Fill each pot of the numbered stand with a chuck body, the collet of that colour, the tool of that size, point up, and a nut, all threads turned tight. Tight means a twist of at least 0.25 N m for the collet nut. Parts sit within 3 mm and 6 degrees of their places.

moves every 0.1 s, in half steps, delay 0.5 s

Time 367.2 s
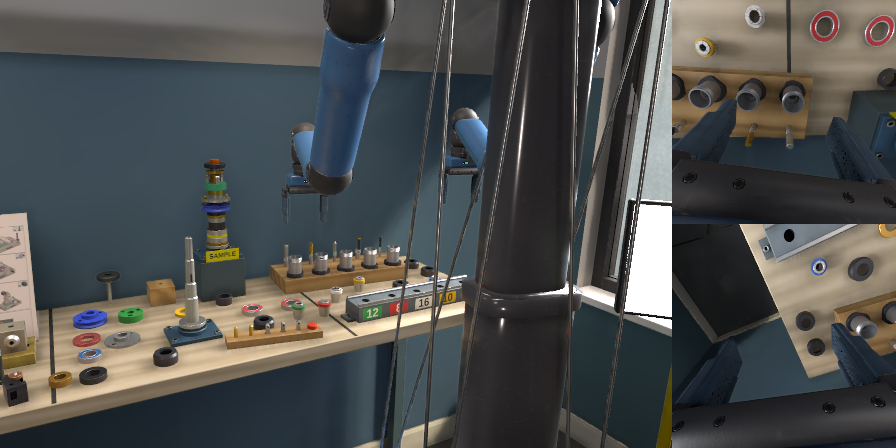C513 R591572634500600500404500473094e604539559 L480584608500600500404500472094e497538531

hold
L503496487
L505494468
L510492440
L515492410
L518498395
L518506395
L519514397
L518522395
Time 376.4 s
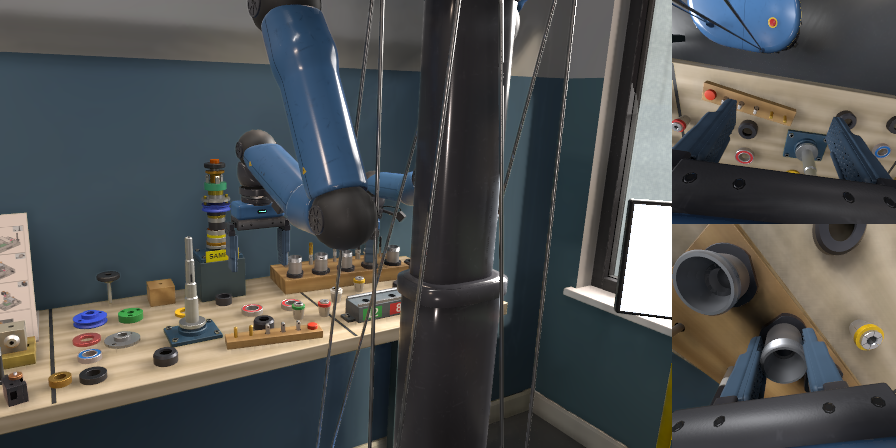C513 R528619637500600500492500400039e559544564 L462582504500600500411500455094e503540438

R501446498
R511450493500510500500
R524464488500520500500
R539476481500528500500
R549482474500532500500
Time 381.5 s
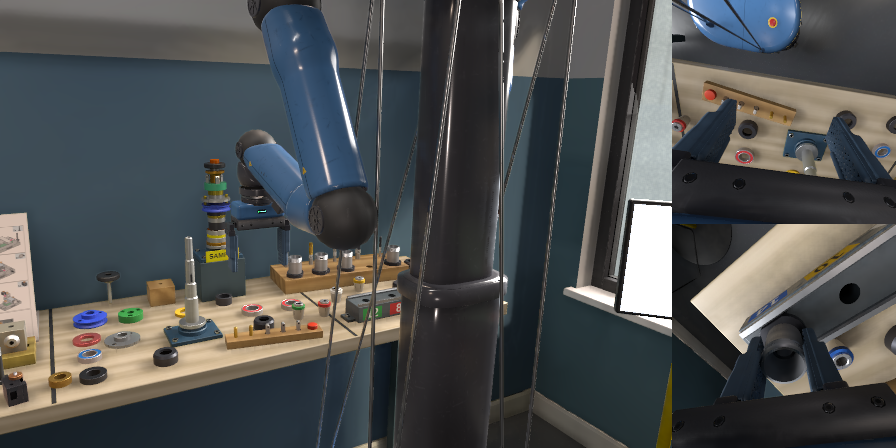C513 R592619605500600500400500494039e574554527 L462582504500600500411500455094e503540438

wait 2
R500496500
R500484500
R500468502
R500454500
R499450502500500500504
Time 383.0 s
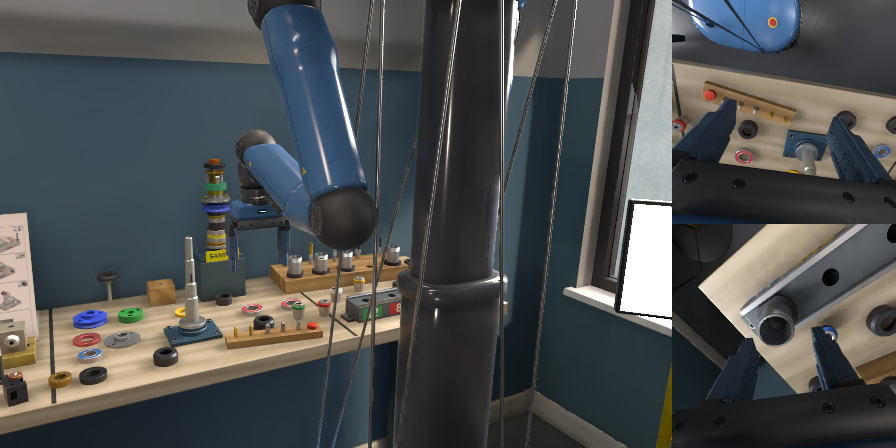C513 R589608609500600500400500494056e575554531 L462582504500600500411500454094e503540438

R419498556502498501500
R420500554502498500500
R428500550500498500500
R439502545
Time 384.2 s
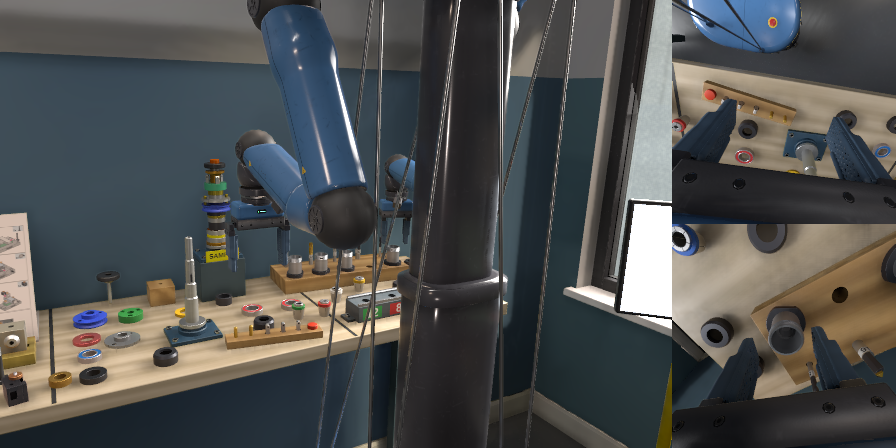C513 R547607644500600499401500490056e565544567 L462582504500600500411500455094e503540438

R502538500
R500540500
R500534500
R500524500500500500460
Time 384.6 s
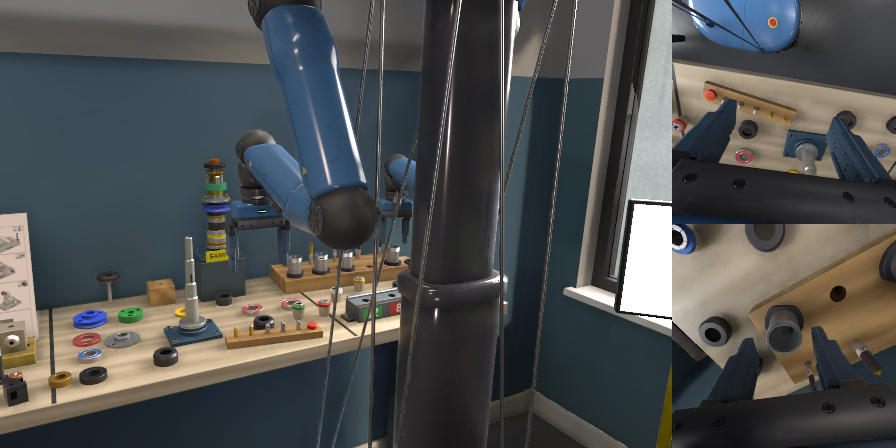C513 R546607644500600500401499490056e565544567 L462582504500600500411500454094e503540438

R500514500502500500460
R500506500502500500460
hold
R500498498500500500460
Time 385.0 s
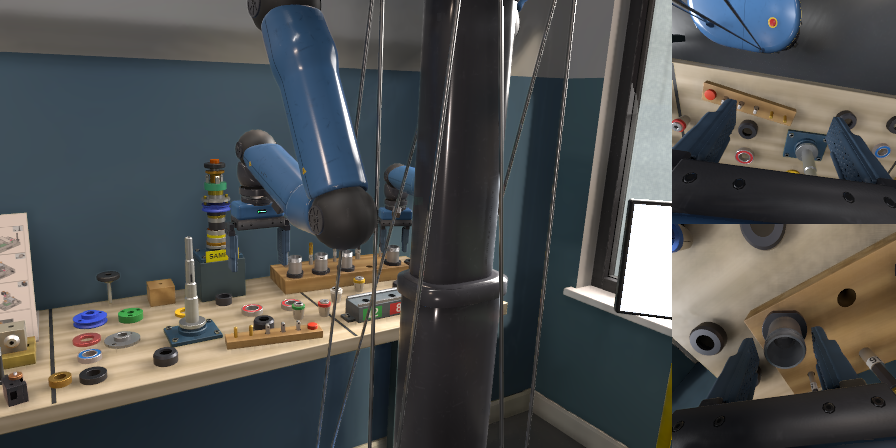C513 R547615645500600500401499490056e565543568 L462582504500600500411500454094e503540438

R502498500500500500460
R500498500
hold
hold
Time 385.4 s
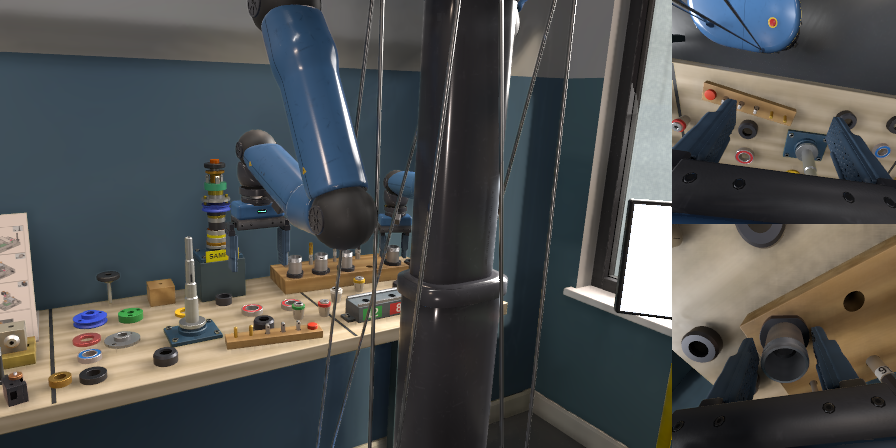C513 R547619645500600500401500490054e565543568 L462582504500600500411500455094e503540438

hold
hold
hold
R500496500
hold
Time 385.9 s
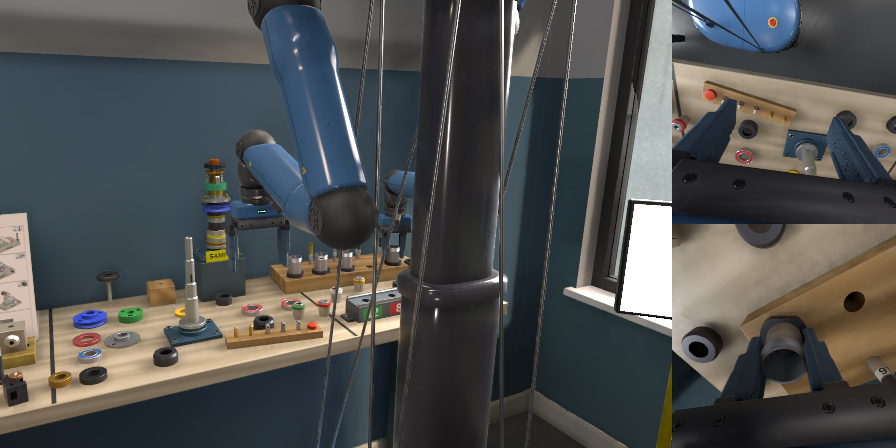C513 R547619645500600500401500490040e565543568 L462582504500600500411500455094e503540438

hold
R500480500
R500464500
R500450500
R501444496
R508450484500494500500
R517464469500488500500
R530476445500482500500
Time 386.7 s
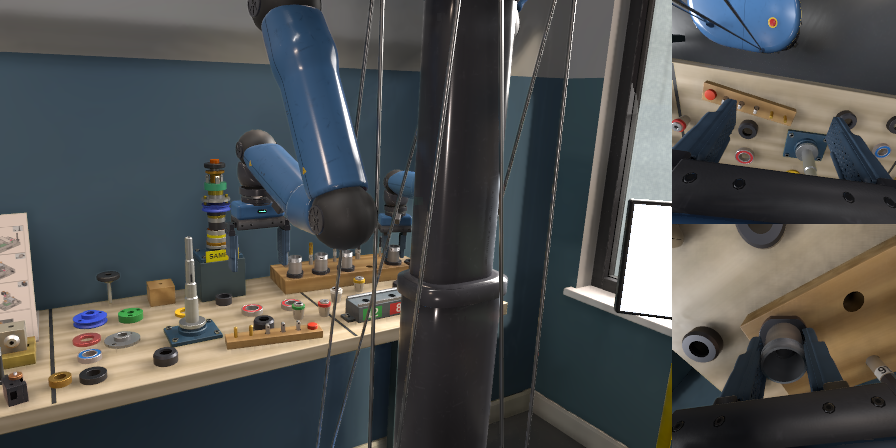C513 R547618645500600500401500490040e565543568 L462582505500600500411500454094e503540438

R542480424500476500500
R547484413498472500500
R549488412500472500500
R547494413500472498500
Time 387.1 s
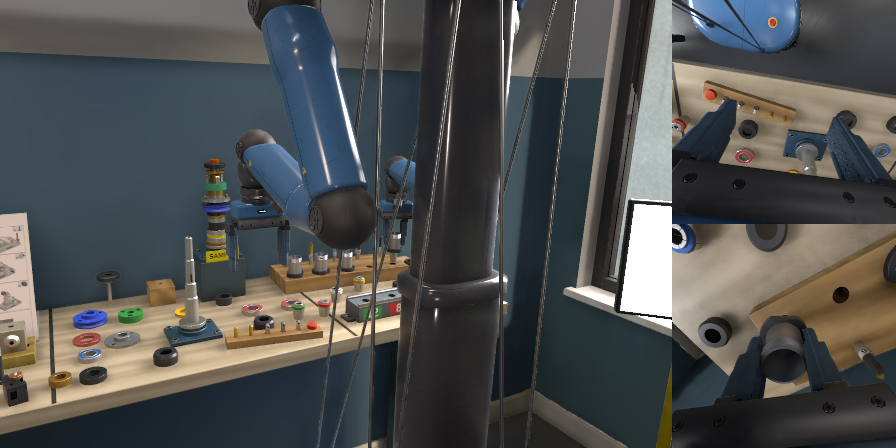C513 R547607643500600500401500488040e566545565 L462582504500600500411500454094e503540438

R547500413500474498500
R547504415500474500500
R547506415500474500500
R542510426500476498500
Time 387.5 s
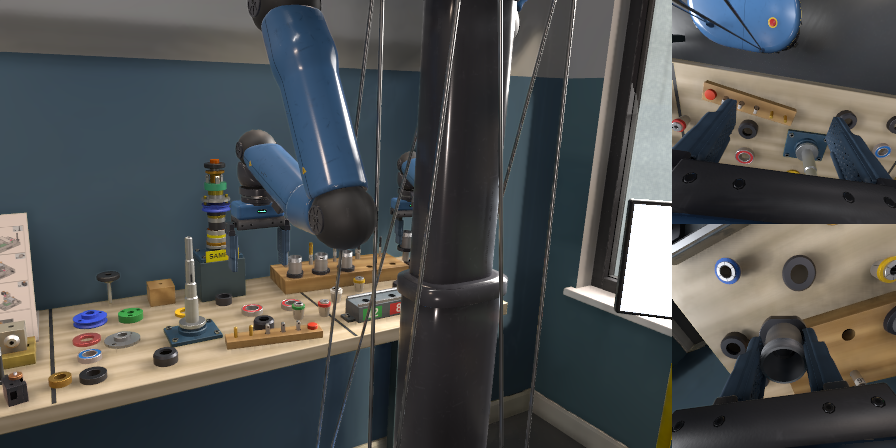C513 R556603628499600500404499471040e570551550 L462582505500600500411500455094e503540438

R533514441498480499500
R518514463498488500500
R506510484500494500500
hold
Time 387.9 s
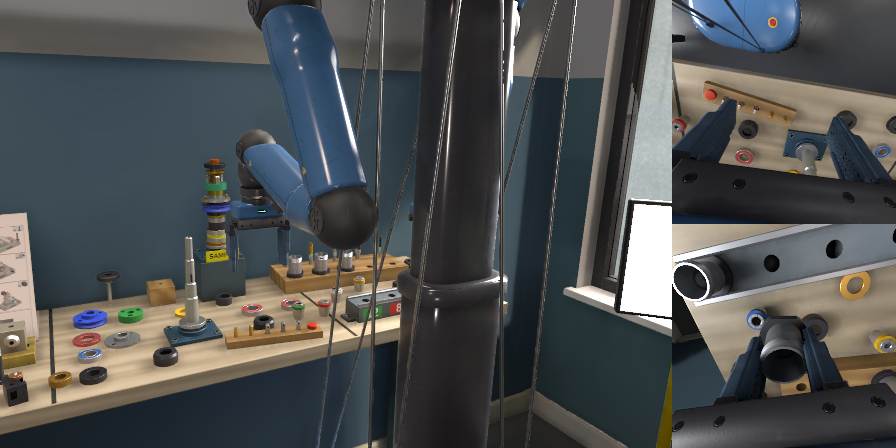C513 R567603609499600500412500452040e574554530 L462582504500600500411500455094e503540438

R500500500
hold
hold
R501512498
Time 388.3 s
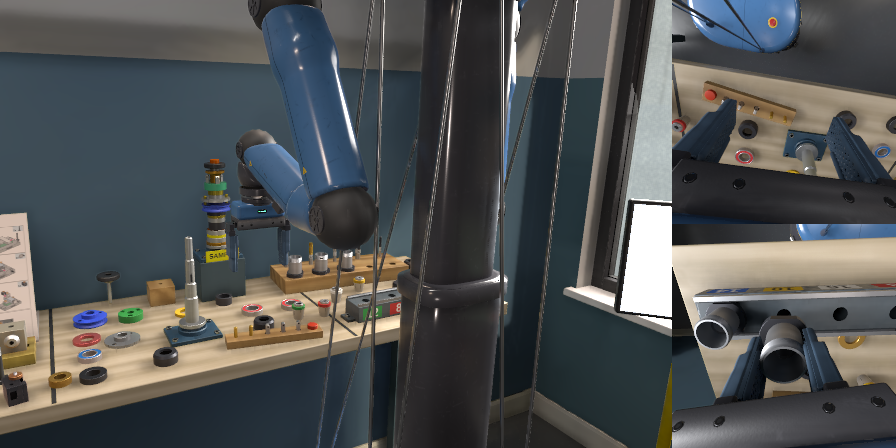C513 R574606596500600500420500440040e574553517 L462582504500600500411500454094e503540438

R501526498
R500518500
R498504500
R500498500
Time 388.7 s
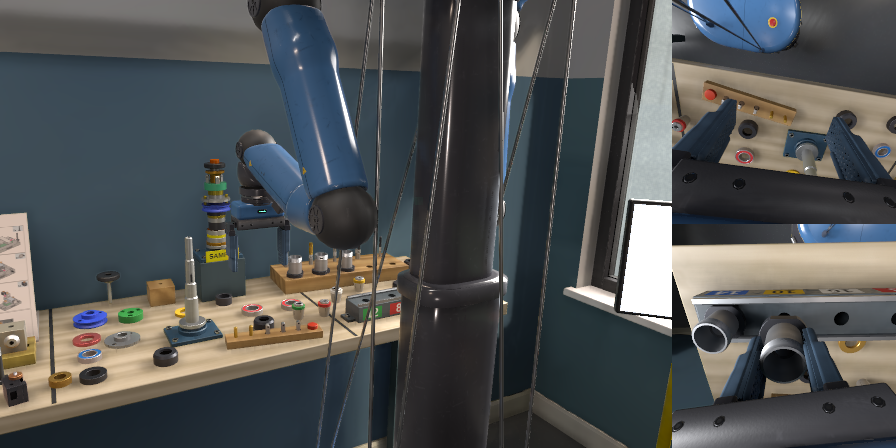C513 R574607596500600500421500439040e574553516 L462582505500600500411500454094e503540438

hold
hold
hold
R500518500
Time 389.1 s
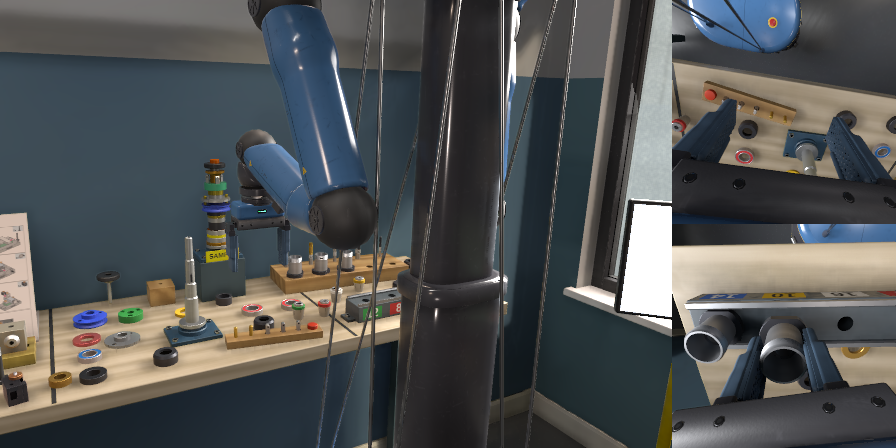C513 R574611596500600500421500439040e574553516 L462582504500600500411500454094e503540438

R500538500
R500534500
R500518500
hold
R500498500
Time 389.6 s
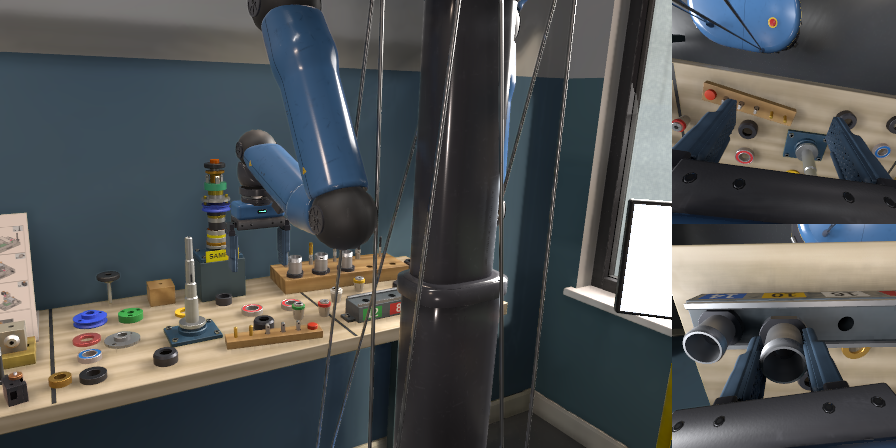C513 R574612596500600500421500439040e574553516 L462582504500600500411500454094e503540438

hold
hold
R500500500500500500512
hold
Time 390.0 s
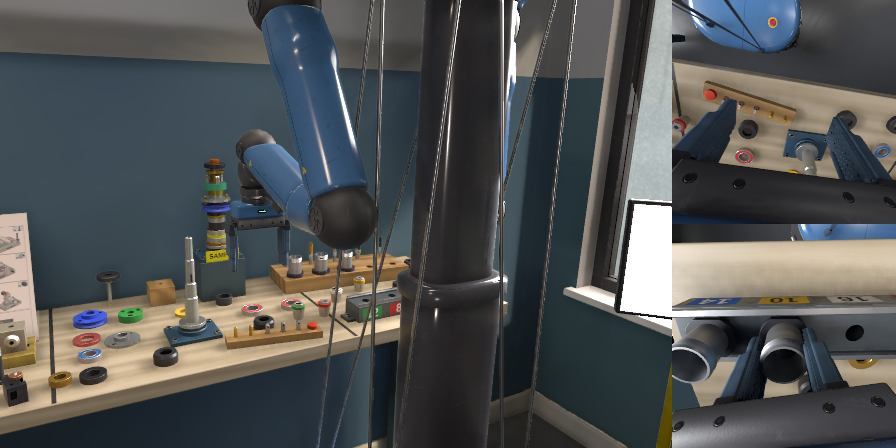C513 R574619596500600500421500439040e574553516 L462582504500600500411500454094e503540438

hold
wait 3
R500490498
R500476498
R500460500
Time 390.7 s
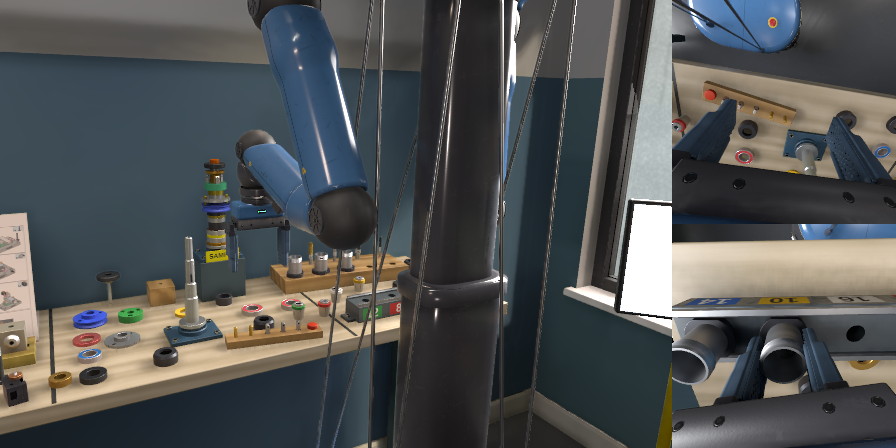C513 R574619596500600500421500439044e574553516 L462582504500600500411500455094e503540438

R500448500
R489454505500504500504
R469474516500510500500
R445488530500518500500
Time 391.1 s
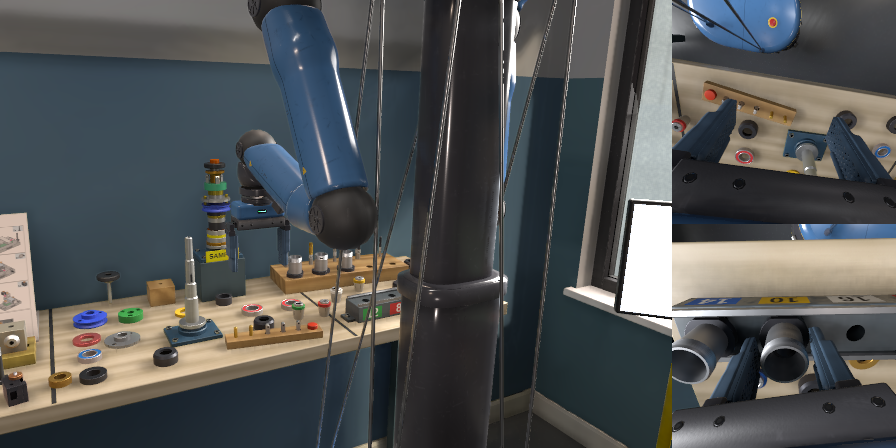C513 R574618596500600500421500439052e574553516 L462582504500600500411500455094e503540438

R425492540500524500500
R414494545498526500500
R411496548498528500500
R411496548500528502500
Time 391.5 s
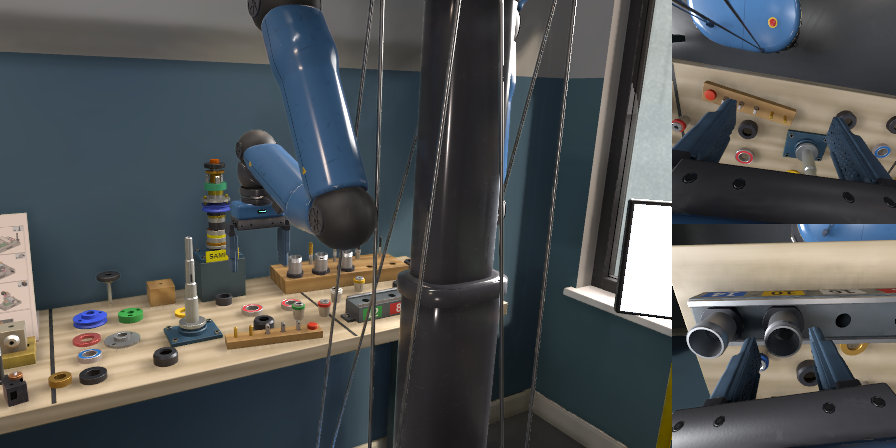C513 R573609596500600500420500440052e574553516 L462582504500600500411500455094e503540438

R412496546500528502500
R412498546500528502500
R412498546500528502500
R412498546500528500500
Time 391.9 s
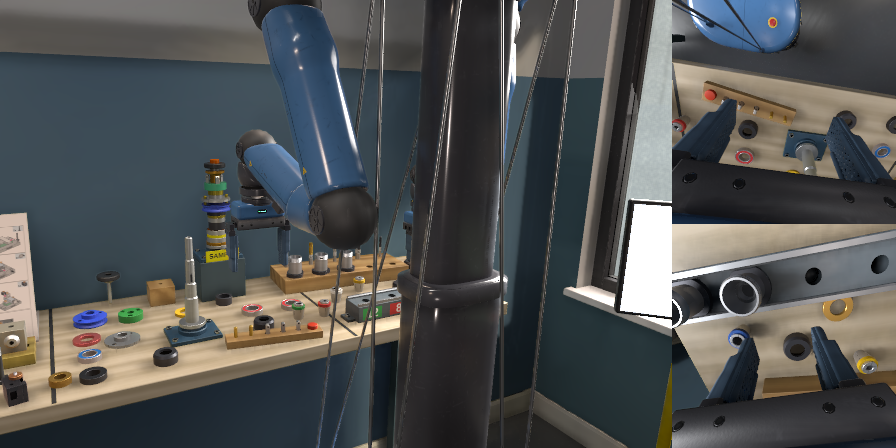C513 R558607604500600500411500454056e574554526 L462582504500600500411500454094e503540438

R412500546500528500500
R416500545500526502500
R427500538500524502500
R443502530502518501500
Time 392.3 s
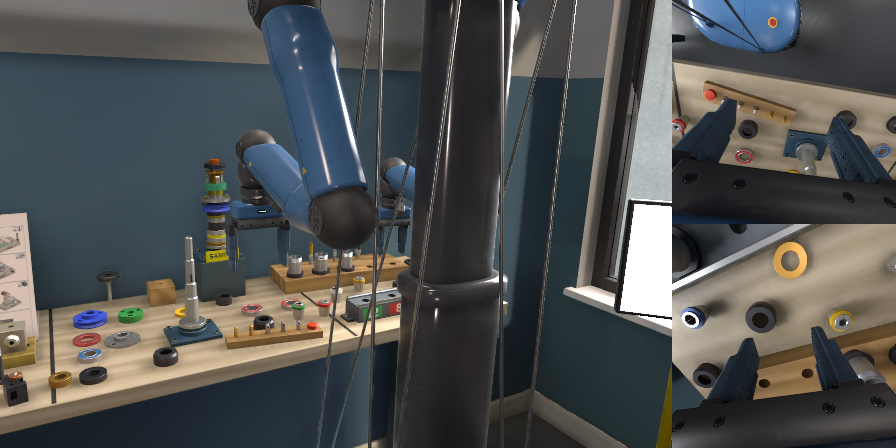C513 R538606614500600500403500474056e569552541 L462582504500600500411500455094e503540438

R463504517502512500500
R481502509500506500500
hold
hold
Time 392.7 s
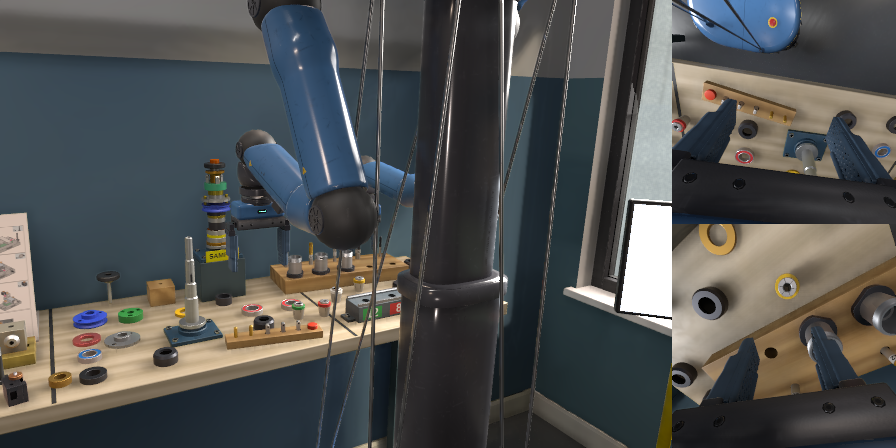C513 R519606624500600499400500495056e558548555 L462582504500600500411500455094e503540438

hold
hold
hold
R500502500
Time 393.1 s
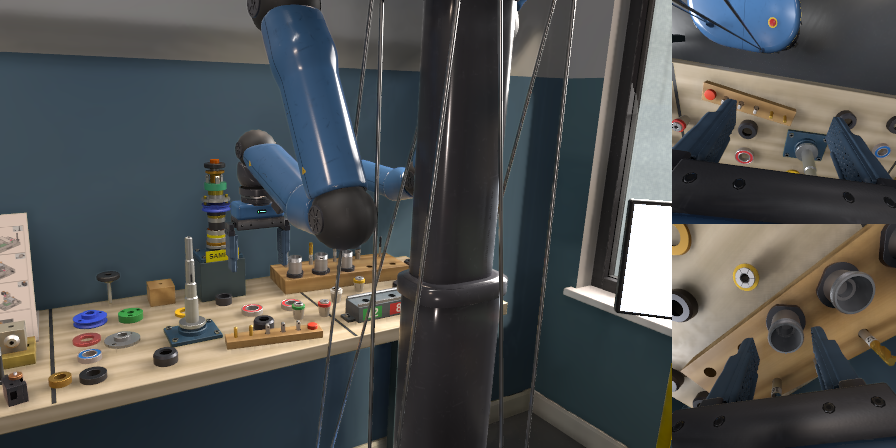C513 R510607629500600500400500505056e552544561 L462582504500600500411500455094e503540438

hold
hold
hold
R500514500
R500530500
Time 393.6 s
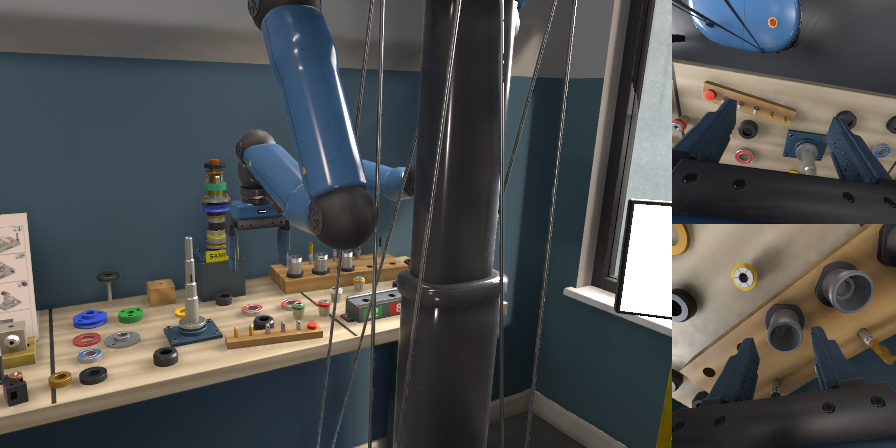C513 R510607629500600500400500505056e553544561 L462582504500600500411500454094e503540438

R500538498
R500540500
R500534500
R500524500500500500460
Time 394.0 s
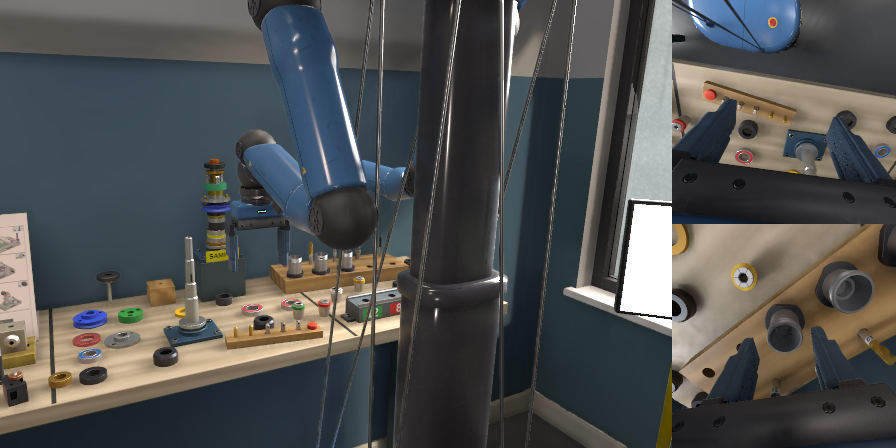C513 R510608629500600500400500505056e553544561 L462582504500600500411500454094e503540438

R500514500500500500460
R500506498500500502460
R500500500500500502460
R502500500500500500490
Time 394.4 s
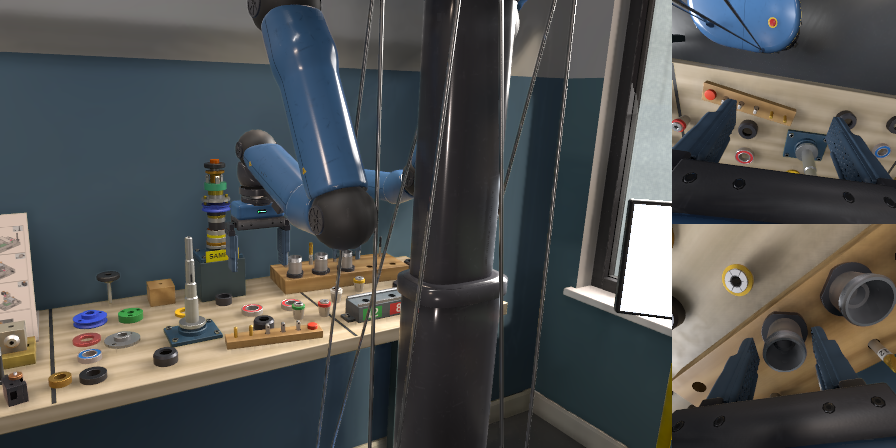C513 R510616629500600500400500505056e552544562 L462582504500600500411500454094e503540438

R502500500500500500490
R500500500500500500490
hold
hold
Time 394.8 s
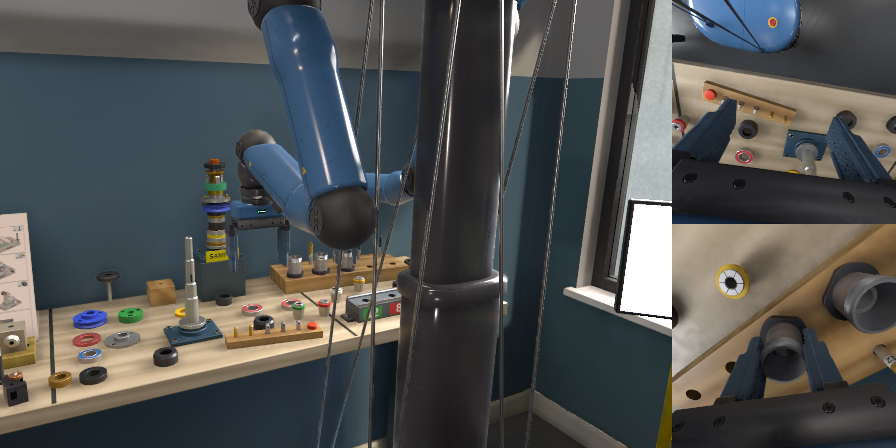C513 R510619629499600500400499505040e552543563 L462582504500600500411500455094e503540438

hold
R501484498
R501466498
R500450500
R502444500
R515448486502492500500
R532462470500482500500
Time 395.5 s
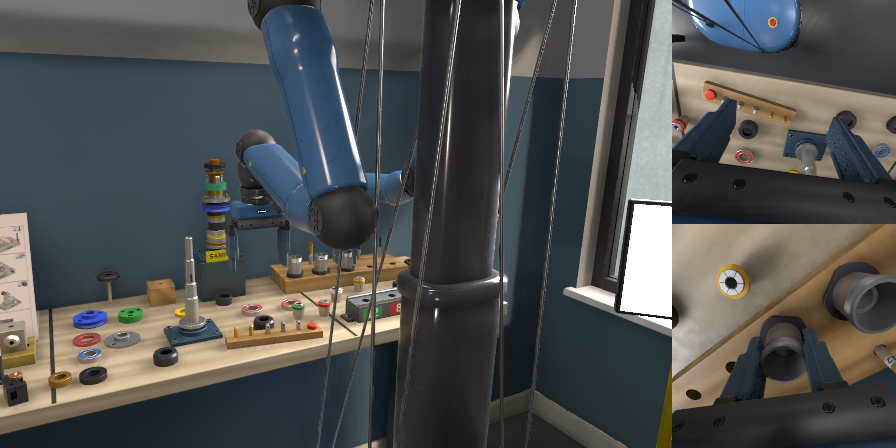C513 R510619629500600500400500505040e552543563 L462582504500600500411500454094e503540438

R554474450500474500500
R571478436500466500500
R581484427500464500500
R581490425500464500500
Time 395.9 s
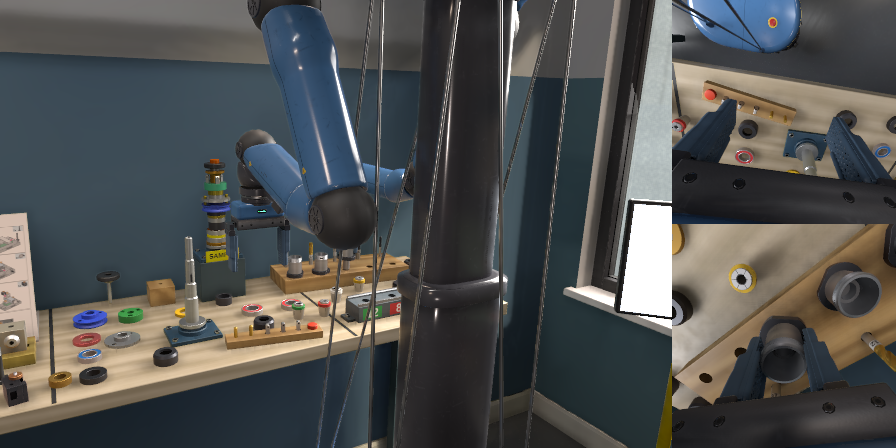C513 R510609628500600500400500504040e553544561 L462582504500600500411500454094e503540438

R581496425500462498500
R581498425500462498500
R581502425500462500500
R579506428500464500500
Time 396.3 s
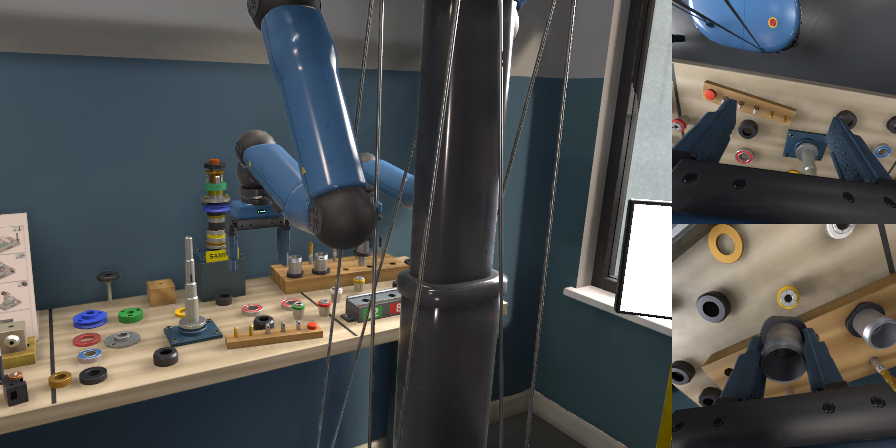C513 R523603617499600500402499482040e561550549 L462582505500600500411500455094e503540438

R571512434500468498500
R557516447500472498500
R535514467500482500500
R515510486500492500500
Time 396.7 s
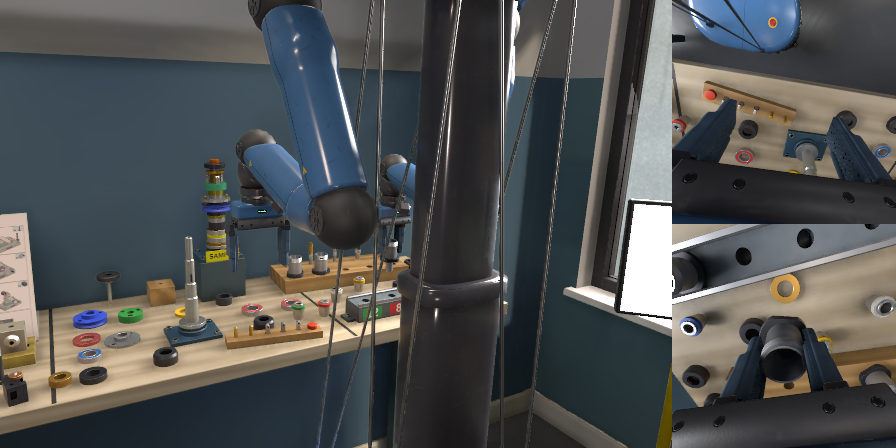C513 R541603600499600500411500455040e573554530 L462582504500600500411500454094e503540438

hold
R500500500
hold
hold
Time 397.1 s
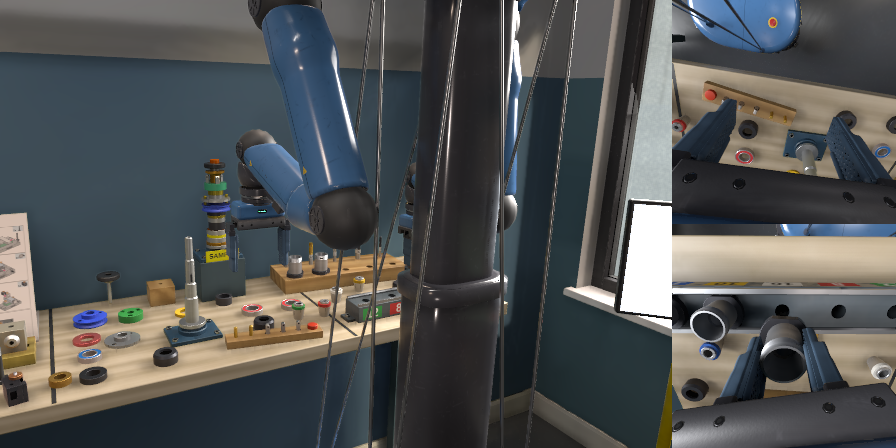C513 R556606587500600500423500436040e579552512 L463582504500600500411500454094e503540438

R500512498
R500526498500498500500
R500520500
R500504500500500500500
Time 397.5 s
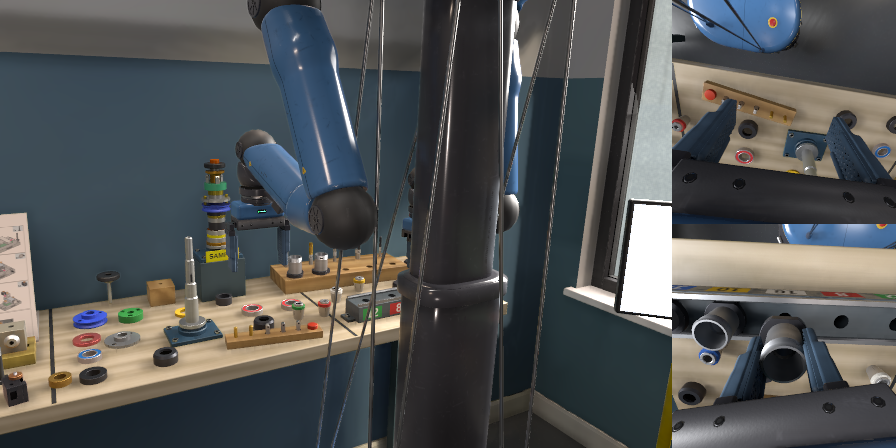C513 R557607587500600500425500434040e579552510 L462582505500600500411500454094e503540438

hold
hold
R500518500
R500538500
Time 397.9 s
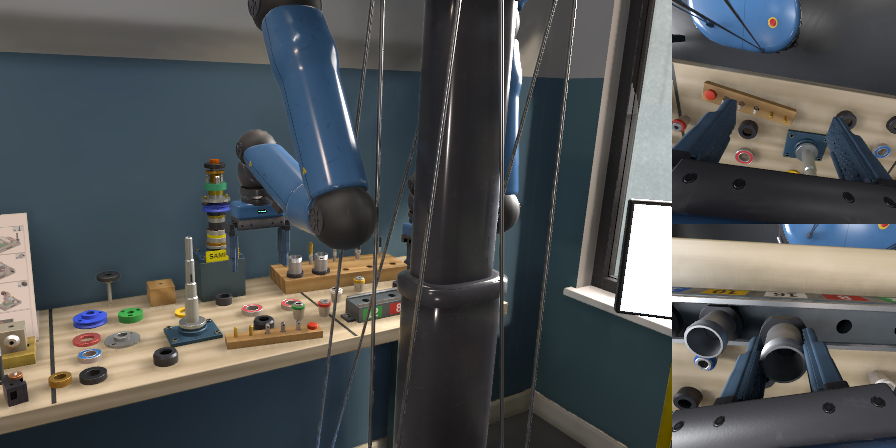C513 R557611586500600500425500434040e579552510 L462582504500600500411500455094e503540438

R500534500
R500518500
R500506500
hold
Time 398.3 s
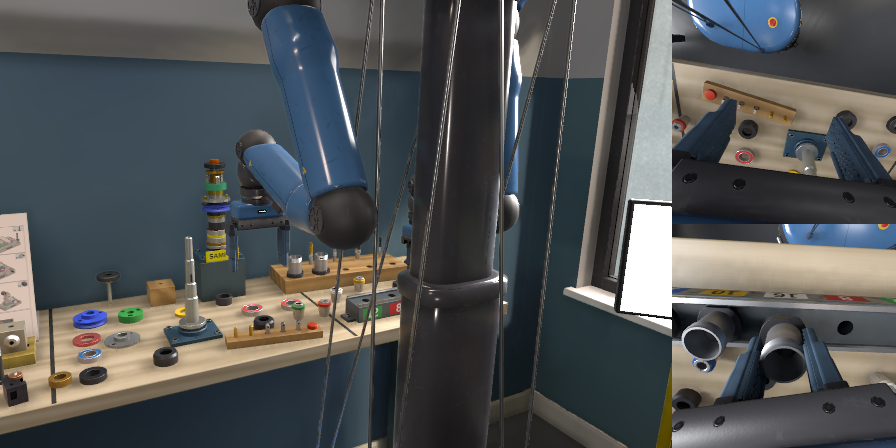C513 R557612586500600500425500434040e579552510 L462582504500600500411500455094e503540438

hold
hold
R500502500500500500512
hold
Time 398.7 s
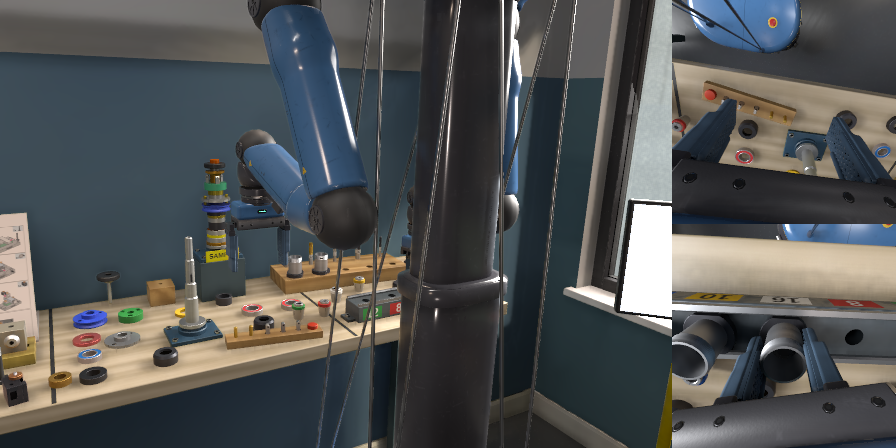C513 R556619587500600500425500434040e579552510 L462582504500600500411500454094e503540438

hold
hold
hold
hold
R500490500
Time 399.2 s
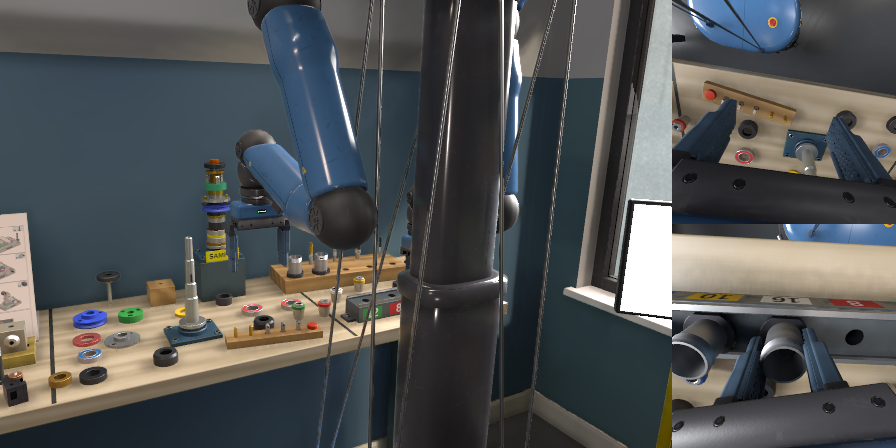C513 R556619586500600500425500434040e579552510 L462582504500600500411500454094e503540438

R500474498
R500460498
R500450500
R489456507498500500504
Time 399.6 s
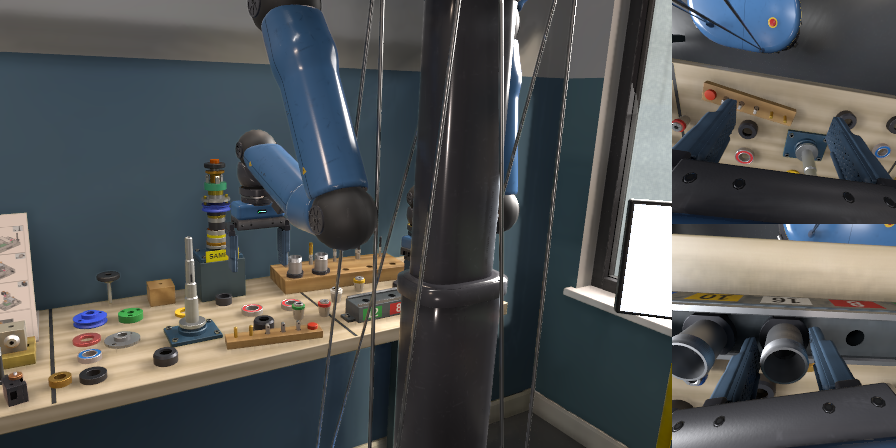C513 R556619587500600500425500434052e579552510 L462582504500600500411500455094e503540438

R467474518498498500500
R444488532500496500500
R423494541500494500500
R413494548500494500500
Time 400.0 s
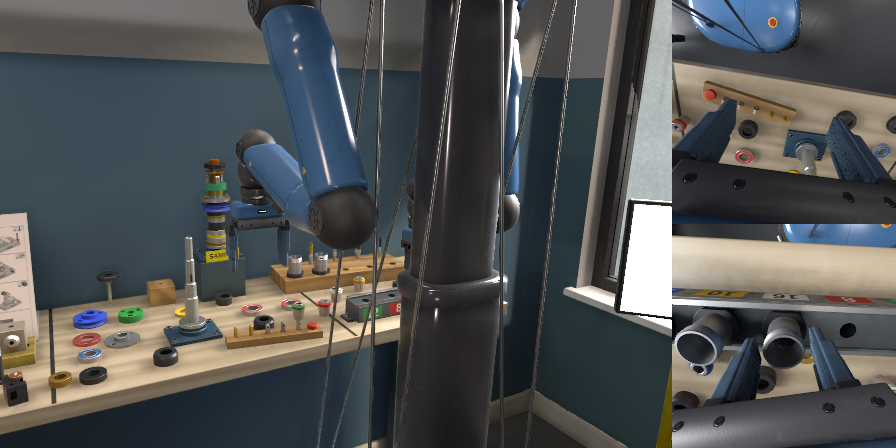C513 R556613586500600500425500434052e580552510 L462582504500600500411500455094e503540438

R411496548500494500500
R411496548
R411496548500496502500
R411496548500494502500
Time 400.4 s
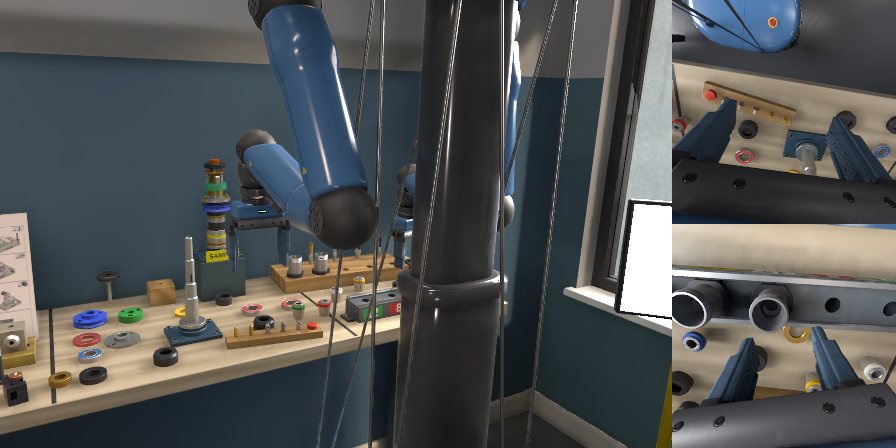C513 R548607591500600500426500432056e579553516 L462582504500600500411500454094e503540438

R410498546500492500500
R411498548500494500500
R413500548500494502500
R416500545500494502500
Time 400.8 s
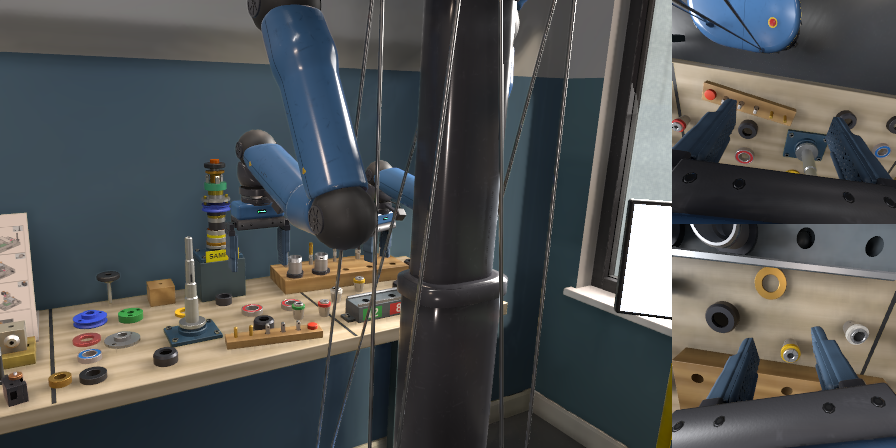C513 R528607602500600500429500430056e571553532 L462582504500600500411500455094e503540438

R425500540
R441502530500496502500
R463502519
R481502509
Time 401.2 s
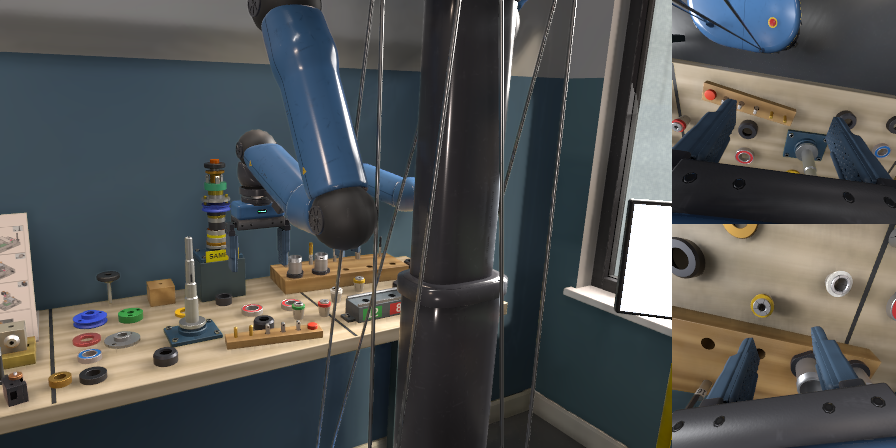C513 R508606612500600500433500426056e559550548 L462582504500600500411500455094e503540438

R495500503
hold
hold
R500500500
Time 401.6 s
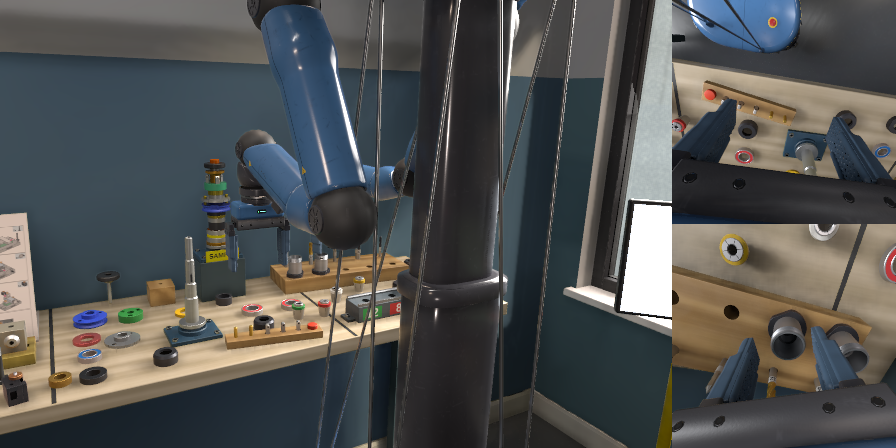C513 R493607620500600500435500424056e546543559 L462582504500600500411500455094e503540438

R500508500
R500522500
R500534500
R500540502
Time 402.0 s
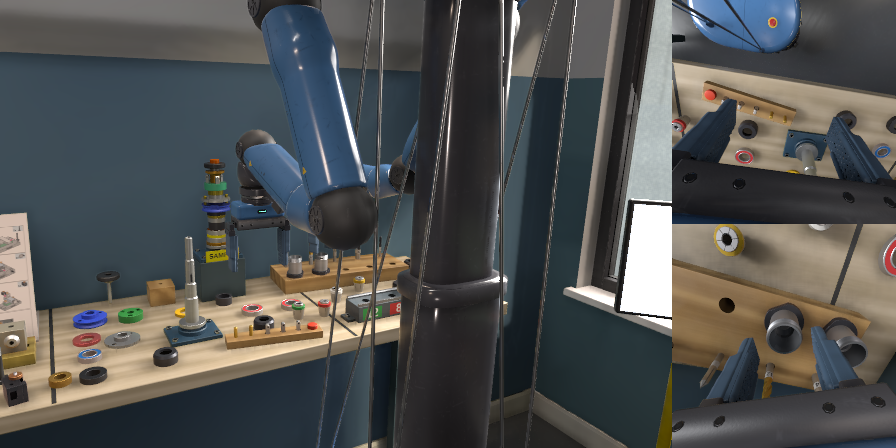C513 R491607621499600500435500424056e544542561 L462582504500600500411500455094e503540438

R500538500
R500528500
R500518500500500500460
R500510500500500500460
